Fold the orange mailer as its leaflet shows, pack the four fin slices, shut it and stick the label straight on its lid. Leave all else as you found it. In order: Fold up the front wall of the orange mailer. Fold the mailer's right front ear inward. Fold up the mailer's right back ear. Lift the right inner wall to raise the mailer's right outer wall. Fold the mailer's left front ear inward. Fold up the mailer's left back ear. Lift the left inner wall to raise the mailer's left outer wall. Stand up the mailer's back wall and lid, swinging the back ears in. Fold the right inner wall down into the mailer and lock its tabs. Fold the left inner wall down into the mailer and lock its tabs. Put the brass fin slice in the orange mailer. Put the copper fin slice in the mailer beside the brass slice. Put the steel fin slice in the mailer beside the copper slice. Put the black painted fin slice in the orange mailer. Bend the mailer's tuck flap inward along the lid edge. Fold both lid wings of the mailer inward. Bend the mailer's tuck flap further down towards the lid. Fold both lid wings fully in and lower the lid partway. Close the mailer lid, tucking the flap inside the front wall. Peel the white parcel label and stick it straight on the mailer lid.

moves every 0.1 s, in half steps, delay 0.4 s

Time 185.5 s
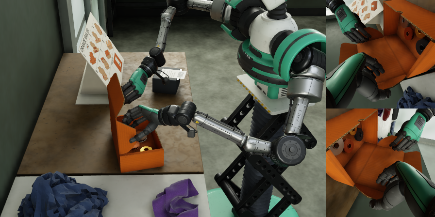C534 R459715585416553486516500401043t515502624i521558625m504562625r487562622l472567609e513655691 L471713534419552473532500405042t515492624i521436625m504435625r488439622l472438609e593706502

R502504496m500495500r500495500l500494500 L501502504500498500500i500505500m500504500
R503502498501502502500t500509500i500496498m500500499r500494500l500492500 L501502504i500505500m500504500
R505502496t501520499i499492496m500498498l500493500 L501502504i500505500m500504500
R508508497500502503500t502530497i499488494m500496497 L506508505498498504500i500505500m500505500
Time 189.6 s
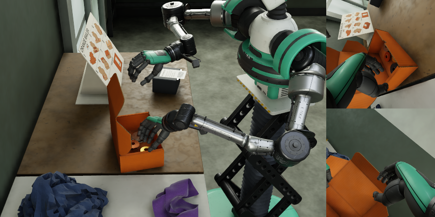C534 R477685571442578479433439458032t515524624i521570626m504570625r488570622l472572610e508666677 L487726536450586489521500402032t515476624i521430626m504430625r487429622l472427609e592698495

R468490494502500496500 L500502500502502489500
hold
hold
hold
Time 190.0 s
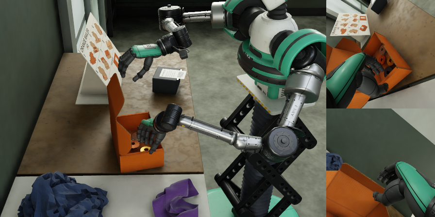C534 R469678565451586485418449474032t515524624i521570626m504570625r488570622l472572610e505663664 L488728535469595495518500402032t515476624i521430626m504430625r487429622l472427609e584696497

R500500500
hold
R494510499 L500510500
R485530496 L500530500
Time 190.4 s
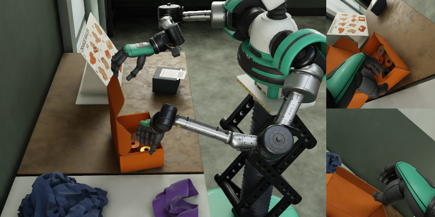C534 R464677565453587486417451474032t515524624i521570626m504570625r488570622l472572610e505662662 L488728535474597496517500401032t515476624i521430626m504430625r487429622l472427609e581695498

R475544493 L501546502
R472548493 L501550502
R478538494 L500540500
R490520497 L500520500
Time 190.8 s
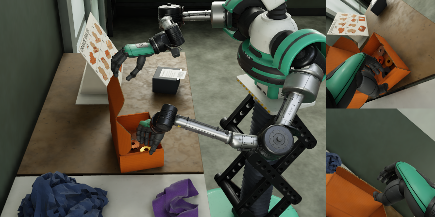C534 R464677565453587486417450474032t515524624i521570626m504570625r488570622l472572610e505662662 L488729535474596495517500401032t515476624i521430626m504430625r487429622l472427609e582696498

hold
hold
hold
hold
